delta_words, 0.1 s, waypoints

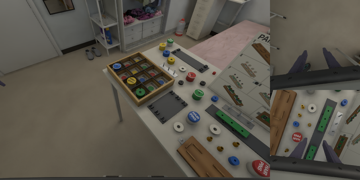R 476 411 104, -12 99 10, 65 0 76, 62. L -629 414 329, 0 100 0, 43 0 90, 62. Base. Head 0 52. Camera 506, 0 79 62, 100 0 0

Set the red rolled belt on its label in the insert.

R right 67 down 1 near 43 cw 2 L right 0 tipaway 0 B500500500 E503497
